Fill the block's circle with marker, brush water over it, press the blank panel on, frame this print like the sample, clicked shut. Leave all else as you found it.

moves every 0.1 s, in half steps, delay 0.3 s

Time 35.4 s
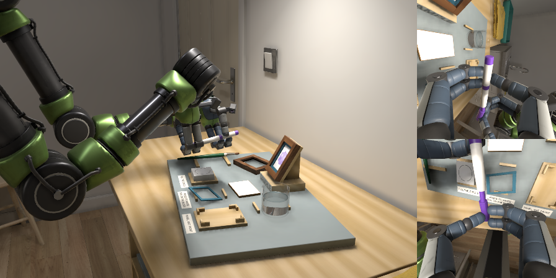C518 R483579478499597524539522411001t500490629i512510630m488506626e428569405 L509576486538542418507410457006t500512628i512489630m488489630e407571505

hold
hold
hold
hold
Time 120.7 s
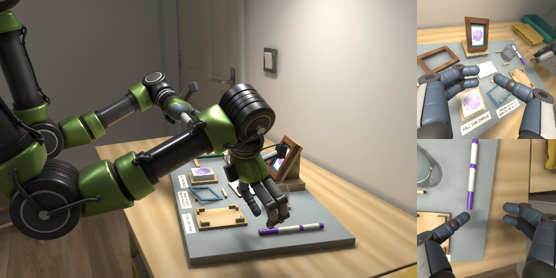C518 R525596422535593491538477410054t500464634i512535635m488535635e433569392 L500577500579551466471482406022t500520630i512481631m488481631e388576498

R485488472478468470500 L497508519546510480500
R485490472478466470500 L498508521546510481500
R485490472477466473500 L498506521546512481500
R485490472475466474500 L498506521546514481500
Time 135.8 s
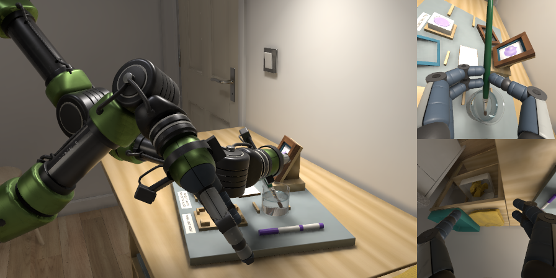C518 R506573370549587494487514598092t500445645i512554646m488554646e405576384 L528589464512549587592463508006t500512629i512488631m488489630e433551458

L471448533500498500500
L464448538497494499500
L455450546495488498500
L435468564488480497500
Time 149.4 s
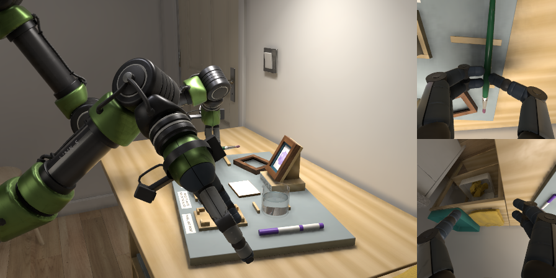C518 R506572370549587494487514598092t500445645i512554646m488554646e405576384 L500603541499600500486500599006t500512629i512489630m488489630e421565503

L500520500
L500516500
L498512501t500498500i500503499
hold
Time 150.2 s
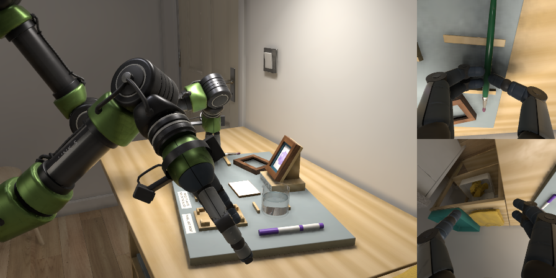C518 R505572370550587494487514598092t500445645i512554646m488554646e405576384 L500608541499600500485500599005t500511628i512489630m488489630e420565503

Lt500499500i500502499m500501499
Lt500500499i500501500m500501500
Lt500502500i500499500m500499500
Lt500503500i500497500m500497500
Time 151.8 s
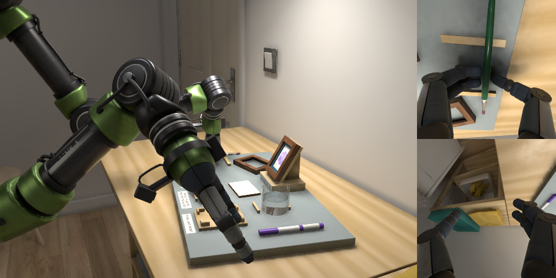C518 R506572370549587494487514598092t500445645i512554646m488554646e405576384 L500609541499600500485500599015t500516629i512485631m488485630e420566503

R507512580493466508500t500512495i500488495m500488495 L497496499t500524512i500476512m500476512
R510516601490458511500t500512489i500488489m500488489 L498492501t500527516i500477515m500477515
R511518613489454514500t500504500i500497500m500497500 L498486501t500521513i500476513m500476513
R514518619489452514500t500502497i500498497m500498497 L497490499t500517506i500480507m500479507
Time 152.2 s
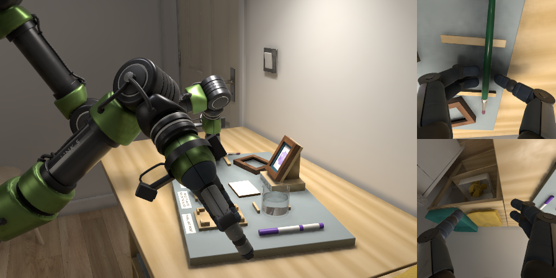C518 R506573373549587495483515597079t500451645i512547646m488547646e405576384 L500609541499600500485500599029t500524630i512478631m488478631e420566503

R516518620490452513500t500501500i500499500 L498494496i500480503m500479503
R516518620490450513500t500505497i500496497m500496497 L498496496t500504501i500485501m500483501
R514516619490450513500t500502497i500500499m500500499 L499492498t500501500i500494500m500488500
R511516618490450513500t500502500i500499500m500499500 L497490499i500503500
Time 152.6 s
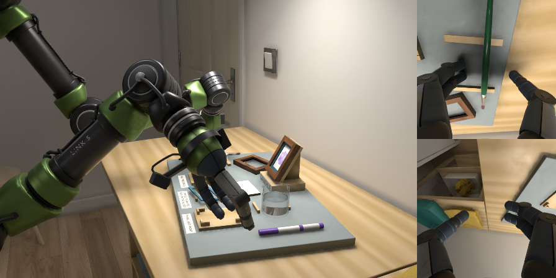C518 R507576390543590500459519589061t500460640i512539641m488539641e407576386 L500607542499600499485501599081t500552645i512453646m488454646e421565503

R511516618490452513500t500500496i500499496m500499496 L497486499m500503500
R512516620490452513500t500500499i500500499m500499500 L497486499i500505500m500507500
R514518619490452513500t500503499i500498499m500497499 L497486499m500508500
R515518621490450513500t500500499i500501500m500500499 L497486499
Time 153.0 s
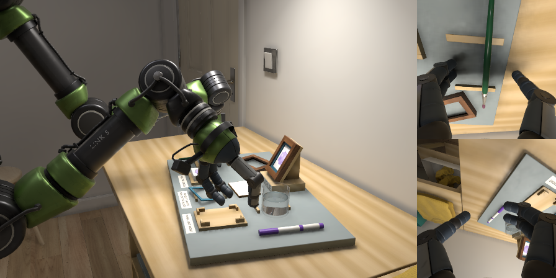C518 R510579409535594505435520573056t500464637i512536639m488536638e411575390 L500606541499600499485500599099t500555646i512441647m488437647e421565503

R514518619490450511500t500503499i500498499m500498498 L497486499
R512518620490450513500t500503499i500497499m500498499 L499484498
R512516620490452513500t500499500i500500499m500501500 L499484498
R514516619490452513500t500497499i500501498m500501499 L499484498
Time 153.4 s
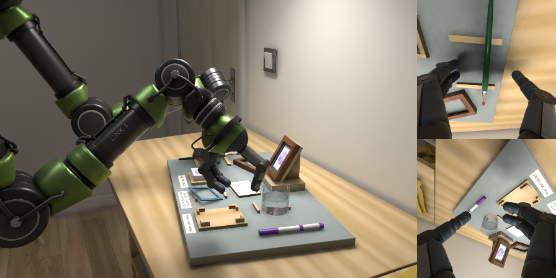C518 R513582429526596508416518552052t500465635i512535637m488534637e418573396 L500604541499600500485500599093t500555645i512445647m488445647e421565503

R514516619490452511500t500497499 L497486499
R514518619490452511500i500501499m500501499 L497488499
R514516619490452513500 L497488499
R514518619490452513500 L497488499
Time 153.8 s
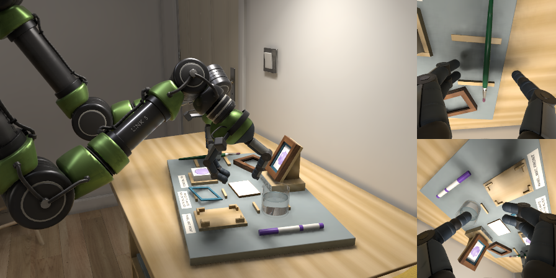C518 R515585449516598507404514526051t500465634i512534636m488534636e425570404 L500602541499600500485500599093t500555645i512446647m488445647e421565503

R514518619490452513500 L499490498
R511522613490454513500 L499492498
R509530588493464510500 L499492498
R504538557496476506500 L497492499
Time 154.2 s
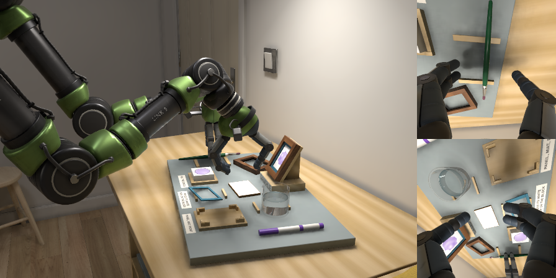C518 R517588468507600504400507498054t500464634i512535634m488535635e433564414 L500600541499600500485500599093t500555645i512446647m488445647e422565503

R501532526
R500518509500494500500
hold
R499498498
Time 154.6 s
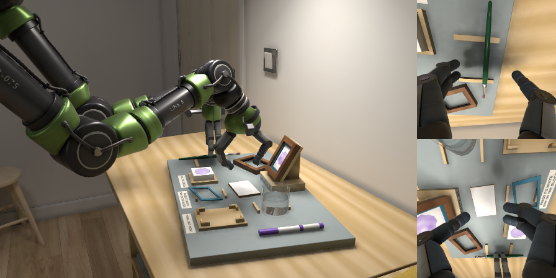C518 R519593484500600499403500476054t500464634i512535634m488535635e439556423 L500599542499600500485500599093t500555645i512446647m488445647e422565503

L499498498
hold
hold
hold
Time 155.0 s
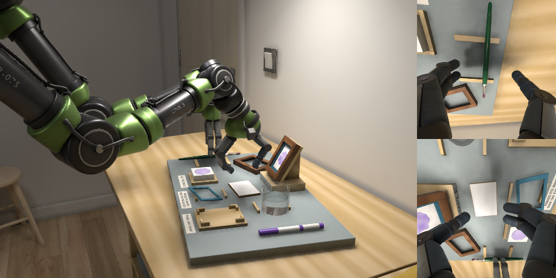C518 R519596486500600499404500474054t500464634i512535634m488535635e440556424 L500599541499600500485500599093t500555645i512446647m488445647e422565503

hold
hold
hold
R499498494 L498498496
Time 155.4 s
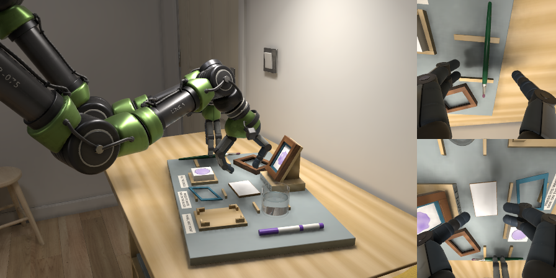C518 R519596486500600499403500474054t500464634i512535634m488535635e439556424 L500599542499600500485500599093t500555645i512446647m488445647e422564504

hold
hold
hold
hold
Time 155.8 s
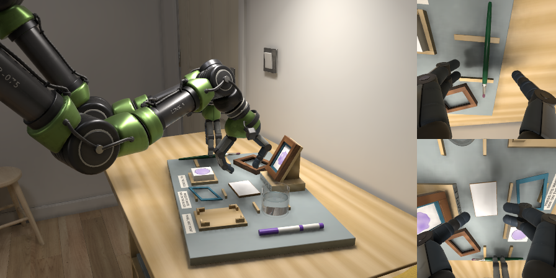C518 R519596486500600499403500474054t500464634i512535634m488535635e439556424 L500599542499600500485500599093t500555645i512446647m488445647e422564503

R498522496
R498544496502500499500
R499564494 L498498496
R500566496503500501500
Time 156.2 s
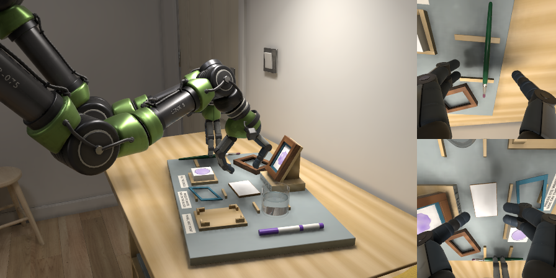C518 R519596485500600499403500474054t500464634i512535634m488535635e439556423 L500599541499600500485500599093t500555645i512446647m488445647e422565503

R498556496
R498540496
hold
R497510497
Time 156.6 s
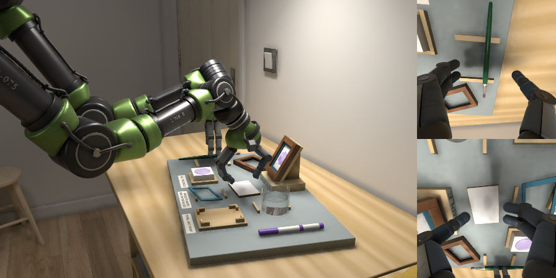C518 R520604485500600500403500474054t500464634i512535634m488535635e439557422 L500599541499600500485500599093t500555645i512446647m488445647e422565503

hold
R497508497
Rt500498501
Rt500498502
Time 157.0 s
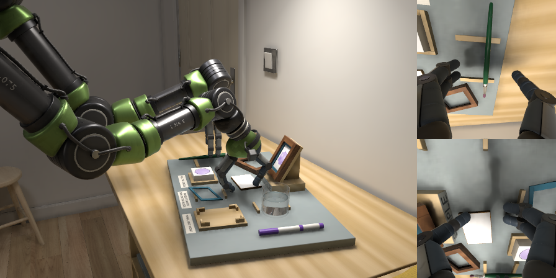C518 R520608485500600501403501474053t500465633i512535634m488535635e438557422 L500598541499600500485500599093t500555645i512446647m488445647e422564503

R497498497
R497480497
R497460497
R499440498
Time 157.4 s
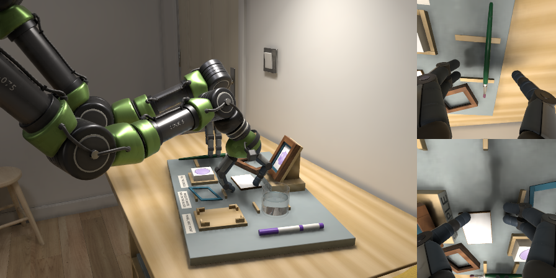C518 R520608485501600501403501474053t500465632i512535634m488535635e438558422 L500599541499600500485500599093t500555645i512446647m488445647e422564503

R499434498
R497440497t500501499
R497456497
hold
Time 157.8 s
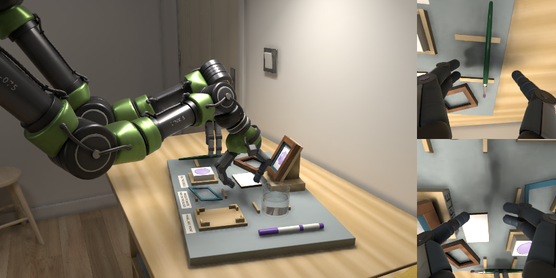C518 R520604485500600501403500474055t500463634i512535634m488535635e439557422 L500599541499600500485500599093t500555645i512446647m488445647e422565503

R499488498
hold
hold
hold
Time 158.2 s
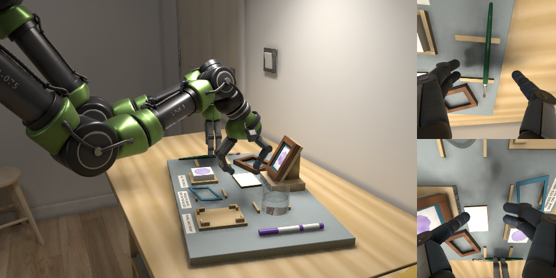C518 R520596485500600501403500474054t500464634i512535634m488535635e439556423 L500598541499600500485500599093t500555645i512446647m488445647e422565503

R499492518 L494482516
R501484541 L491468533
R503474571499502498500 L488448556
R505474583 L485440570
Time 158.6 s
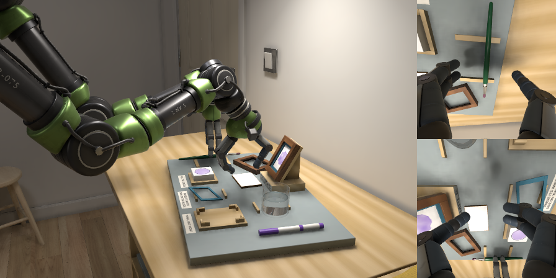C518 R520595485500600500403500474054t500464633i512535634m488535635e440556423 L500598541499600500485500599093t500555645i512446647m488445647e422565503

R504492568 L486440567
R501516541 L488450556
R500522515 L492468532
hold
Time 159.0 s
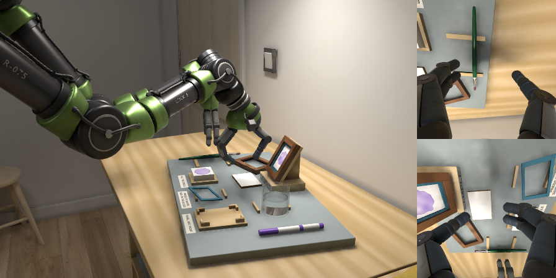C518 R520592496500600500403500475054t500464633i512535634m488535635e442551429 L498591550499600499485500599093t500555645i512446647m488445647e423563507

L496492502
hold
hold
hold
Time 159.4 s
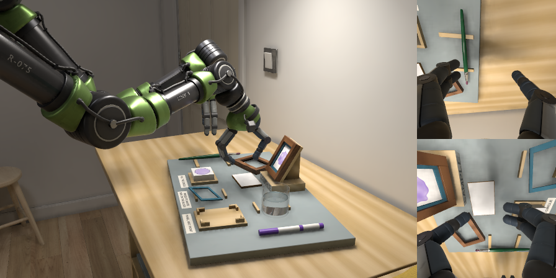C518 R521595499500600500403500475054t500464633i512535634m488535635e444547433 L498586556499600499485500599093t500555645i512446647m488445647e425562510

hold
hold
hold
R500520500
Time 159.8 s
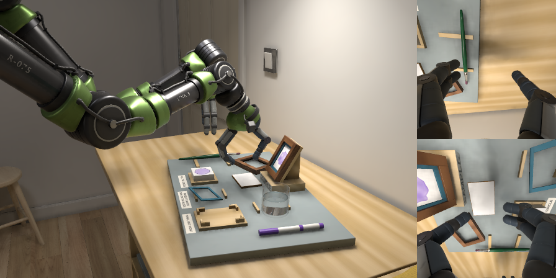C518 R521595499500600500403500475054t500464633i512535634m488535635e444547433 L497586556499600499485500599093t500555645i512446647m488445647e425562510

R502544504500502500500
R503564507
R503568507500504500500
R502556504
R500540500
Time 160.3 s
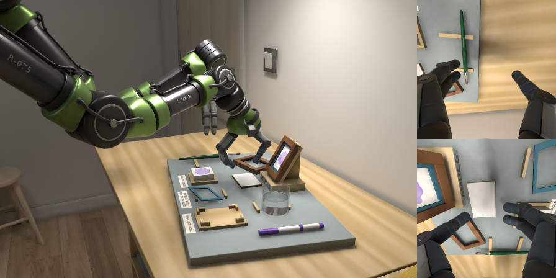C518 R521599500500600500403500475054t500464633i512535634m488535635e444547433 L497586556499600500485500599093t500555645i512446647m488445647e425562510

R499522498
hold
hold
hold
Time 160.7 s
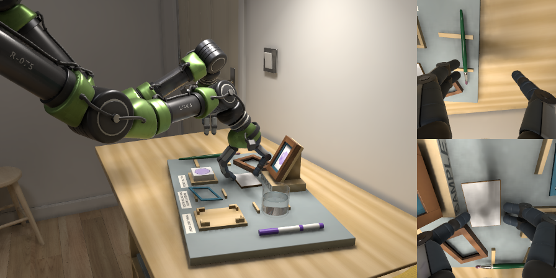C518 R522608501500600500403500477053t500465633i512535634m488535635e445545434 L497586556499600500485500599093t500555645i512446647m488445647e425562510

R498504496t500503497i500496496m500496496
R498506496t500504497i500495496m500495496
R498506496t500504497 L499498498
Rt500504499i500500499m500501500
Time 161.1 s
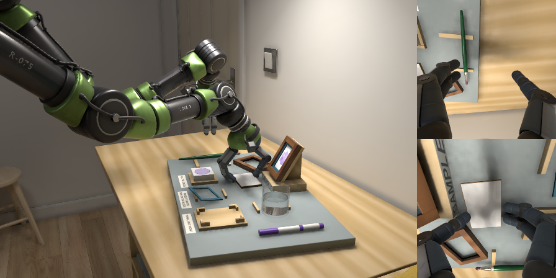C518 R522609501501600500403501477052t500465633i512535634m488535635e445545435 L497586556499600500485500599093t500555645i512446647m488445647e425561510

Ri500501500
Rt500505500
Rt500501499i500498499m500499499
Rt500503499i500496499m500497499
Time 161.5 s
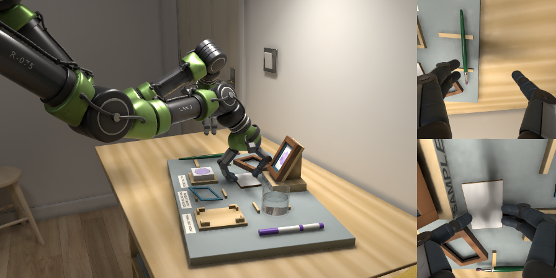C518 R522609501500600500403500477045t500469630i512531631m488532631e445545435 L497586556499600500485500599093t500555645i512446647m488445647e425561510

R496500495i500495499m500496499
Rt500505498i500495499m500496499
hold
Rt500506498i500495499m500496499
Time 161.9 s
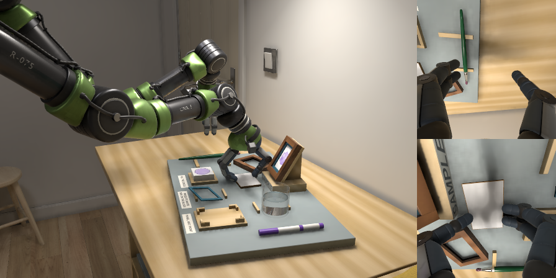C518 R522609501500600500403500477045t500470629i512532631m488532631e445545435 L497586556499600500485500599093t500555645i512446647m488445647e425561510

Rt500507498i500494499m500495499
hold
Rt500508497i500493498
hold
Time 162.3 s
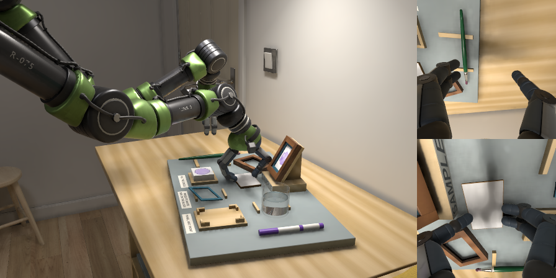C518 R522609501500600500403500477045t500470629i512532631m488532631e445545435 L497586556499600500485500599093t500555645i512446647m488445647e425561510

Rt500510496i500492497m500494498
hold
R498490496 L498496495499502498500
R498478496 L497494488497504497500
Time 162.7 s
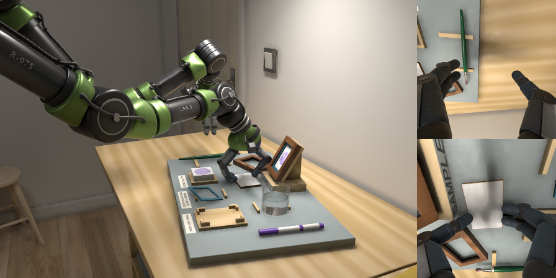C518 R522609501500600500403500477045t500470629i512532631m488531631e445545435 L497586556499600500485500599093t500555645i512446647m488445647e425561510

R497458497505502502500 L495492480491508495500
R493440494511508504500 L493490470487510495500
R487440490519514509500 L493488464481514493500
R481456487528522514500 L493486459479516492500
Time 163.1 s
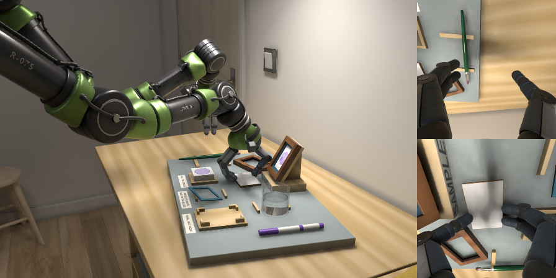C518 R522608501500600500403500477045t500470629i512532631m488532631e445545434 L497586555500600499486501599093t500555645i512446647m488445647e425562510

R477474484534526518500 L494486457478516490500
R477486482537528519500 L493486455478516490500
R477490482537528519500 L493486455478516490500
R475490483538528520500 L491484456478518490500
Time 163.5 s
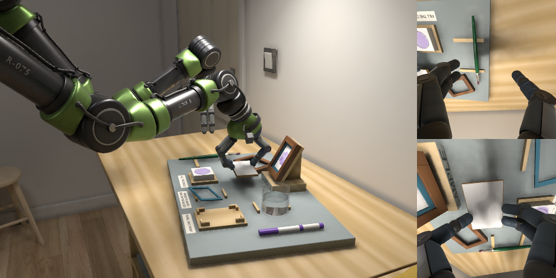C518 R520600500495599511401497485045t500470629i512532631m488532631e444548431 L497584550503599488494512599093t500555645i512446647m488445647e423563510

R475490483536530521500 L491484456476518491500
R475488483537530523500 L493486455476518491500
R477488482536528526500 L493486455476516491500
R477488484534528527500 L493486455478516490500
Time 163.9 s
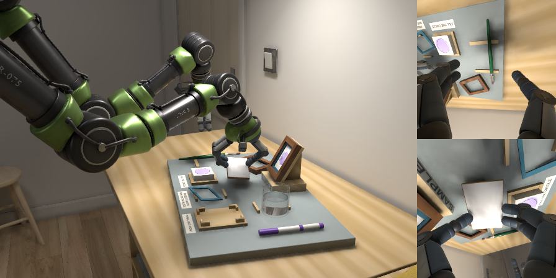C518 R516598498489594533401488499045t500470629i512532631m488532631e441555424 L496582542507597476504524597093t500555645i512446647m488445647e421564510

R477488484533526529500 L493486455477516488500
R477486484531526530500 L494486457477518488500
R477486482530526533500 L494486457476518491500
R478484481530526533500 L494486457476518491500
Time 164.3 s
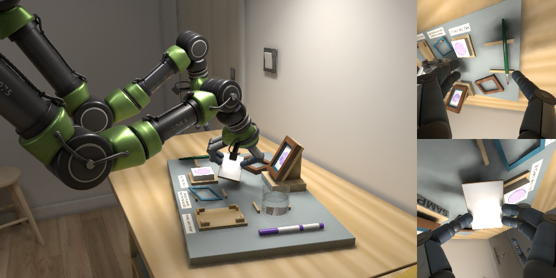C518 R512596496483583553404474512045t500470629i512532631m488532631e438560417 L495580535509592463515536592093t500555645i512446647m488445647e419565510

R478484481530526533500 L493486455476516491500
R478484481528526533500 L491488456478516490500
R478482481528526533500 L493486455478516490500
R478480479526526534500 L493486455478518490500
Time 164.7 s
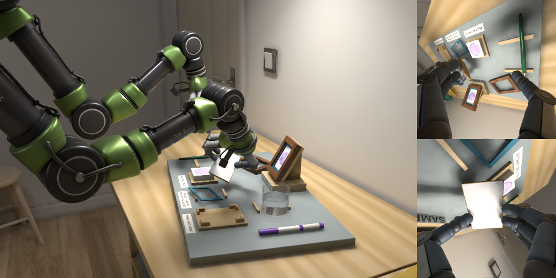C518 R509594494479570569413455519045t500470629i512532631m488532631e436563411 L494578528509586450526546585093t500555645i512446647m488445647e417566510

R479480479527526536500 L493486455476518491500
R481480478527524536500 L494488457476518491500
R481480478525524537500 L494488457476516491500
R481478478525522537500 L494488457477516488500
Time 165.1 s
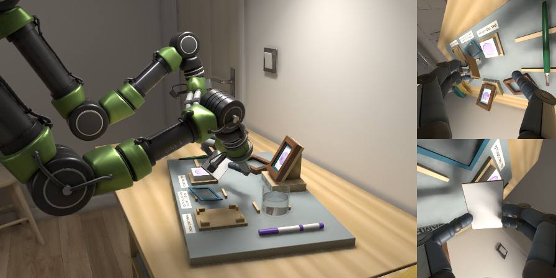C518 R506591492478554582426436523045t500470629i512532631m488532631e433566406 L493576521509579439536554576093t500555645i512446647m488445647e415567510

R479478479524522540500 L493486455477516488500
R479478479524522540500 L493486455477516488500
R480478476524520540500 L493486455476516491500
R480478476524520540500 L493488455476518491500
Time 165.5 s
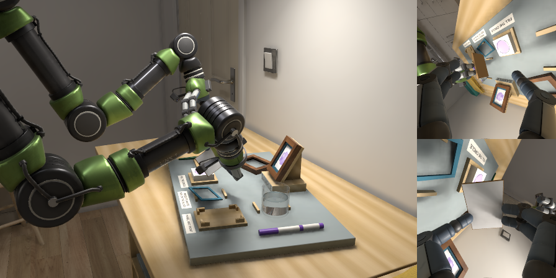C518 R503587489481537591445419521045t500470629i512532631m488532631e429569402 L493574513506570429546561564093t500555645i512446647m488445647e414567510

R481476473522520540500 L494488457476518491500
R481476473523520542500 L496488456478518490500
R481476471521518543500 L496488456478516490500
R481476471521516543500 L495488454478516490500
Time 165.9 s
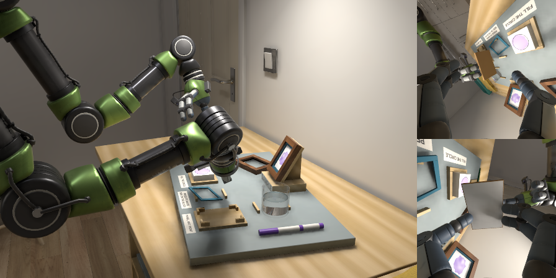C518 R500583485486520597466407515045t500470629i512532631m488532631e426571398 L492572506503560420555566551093t500555645i512446647m488445647e412568509

R479478472521516543500 L493488455476516491500
R481478471521516543500 L493488455476516491500
R478478470520514544500 L493488455476516491500
R480478470520512546500 L495488454478518490500
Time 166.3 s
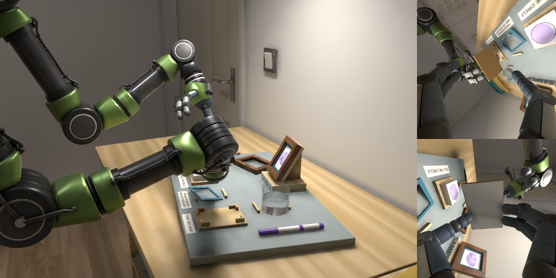C518 R497579481493506600491401505045t500470629i512532631m488532631e421573394 L491570499498549413563568537093t500555645i512446647m488445647e411569508

R477478469520512546500 L495488454477518488500
R477480469520512546500 L495488454477516488500
R476480467519510546500 L495488454476516491500
R476480467519508546500 L493488450476516491500
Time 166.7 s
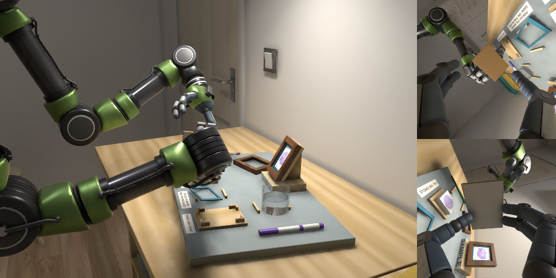C518 R494575476502494600516402494045t500470629i512532631m488532631e416574391 L490568492491538408569569522093t500555645i512446647m488445647e410569507

R475482468519508546500 L492490449479516492500
R476484467519508546500 L489496446483512492500
R476486471516506541500 L491500449
R480488476514504535500 L489504457
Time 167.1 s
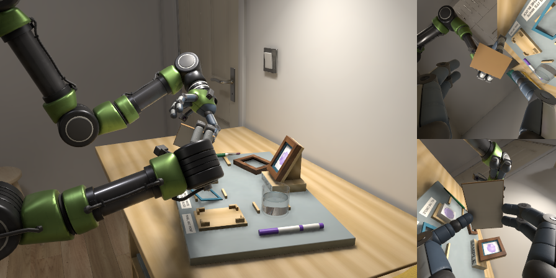C518 R491572471511485598540410482045t500470629i512532631m488532631e411575388 L489566484484526405574567506093t500555645i512446647m488445647e410570506

R486492482509502525500 L493502470
hold
hold
hold
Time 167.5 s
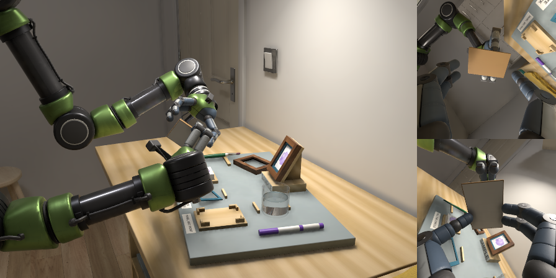C518 R488570467518480596559424473045t500470629i512532631m488532631e405576386 L488566476481521404576565499093t500555645i512446647m488445647e408571503

hold
R497498499
hold
hold
hold
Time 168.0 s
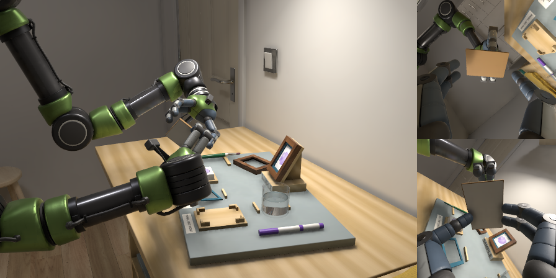C518 R487570466519479596562427472045t500470629i512532631m488532631e404576385 L488566475481521404576565499093t500555645i512446647m488445647e408571502

hold
hold
hold
R498498501
L497500499
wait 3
L493502485t500498500i500502500m500502500
L490506472497500499500t500497500i500501500
L485510461t500498500i500502500
L485510461t500497500
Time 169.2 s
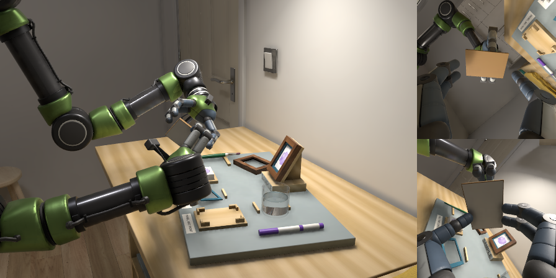C518 R487570466519479596562426472045t500470629i512532631m488532631e404576386 L488566475481521404576565499093t500555645i512446647m488445647e407571502

L490506472t500494500i500504500m500504500
L493502485t500501500i500501500m500501500
L498500495t500502500
Lt500503500
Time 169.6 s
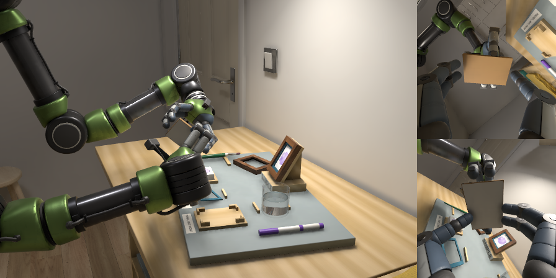C518 R487570466519479596562426472045t500470629i512532631m488532631e404576386 L486568469481520404576565498088t500552645i512447647m488447647e405572500

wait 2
Lt500495500i500504500m500504500
Rt500509497
Lt500495500
Lt500501500i500504500m500504500
Lt500497500i500501500m500502500
Lt500489500i500506500m500507500
Lt500481499i500511500m500511500
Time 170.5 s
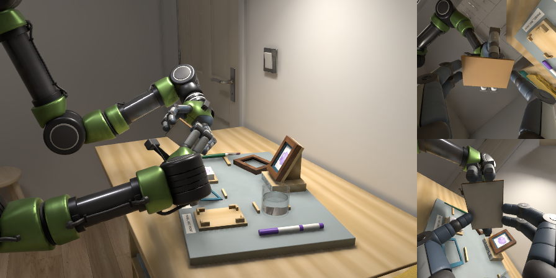C518 R487570466519479596562426472045t500470629i512532631m488531631e404576386 L485568468481520404576564498080t500549645i512452647m488452647e404573500

Lt500480498i500514499m500514499
Lt500480498i500515499m500516499
Li500516499
hold
Li500515499
hold
hold
Rt500505498i500496498m500497499
Rt500499500i500499500m500499500
Rt500498500i500502501m500502502
Rt500497501i500503503m500503504
Rt500496502i500504504m500504505
Rt500497503
hold
Rm500499499
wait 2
